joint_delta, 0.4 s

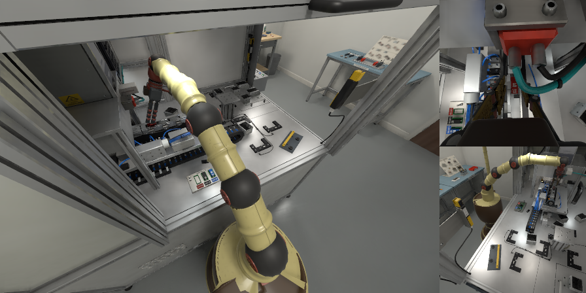R joints -7 44 6 40 27 87 -85, 798 215 293, -1 45 -89, 100 2 -1, 36. Torso joints 167. Base. Camera 51 159 795, 59 -29 -76, -44 -90 0

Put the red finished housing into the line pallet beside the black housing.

R500500501501501497500500
